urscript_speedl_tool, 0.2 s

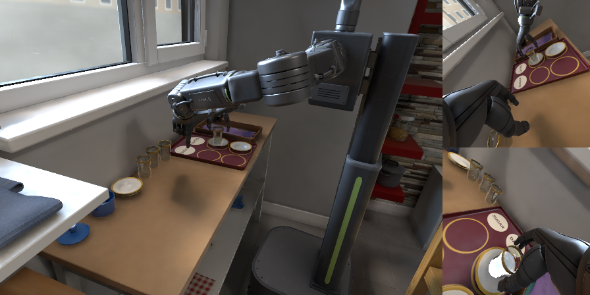R 11 429 1095, -2 100 0, -100 -2 9, 67, tips 13 -1 105, 20 79 106, 6 80 105, -8 34 55, -18 33 50. L -92 363 801, 0 100 0, 18 0 -98, 21, tips 13 -16 105, 13 -63 106, 5 -37 63, -8 -34 55, -18 -33 50. Base. Camera 514, 2 43 90, 100 -5 0

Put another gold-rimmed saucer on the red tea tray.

speedl(in_tool([-0.051, -0.012, -0.081, 0.01, 0.00, -0.09]), a=5) # right
rq_move(39) # right
set_thumb([0.000, 0.000, 0.000]) # right
set_index([0.000, 0.000, 0.000]) # right
set_middle([0.000, 0.000, 0.000]) # right
set_ring([0.000, 0.000, 0.000]) # right
set_little([0.000, 0.000, 0.000]) # right
speedl(in_tool([0.000, 0.000, 0.000, 0.00, 0.00, 0.00]), a=5) # left
rq_move(188) # left
set_thumb([0.000, 0.000, 0.000]) # left
set_index([0.000, 0.000, 0.000]) # left
set_middle([0.000, 0.000, 0.000]) # left
set_ring([0.000, 0.000, 0.000]) # left
set_little([0.000, 0.000, 0.000]) # left
set_base([0.000, 0.000, 0.00])
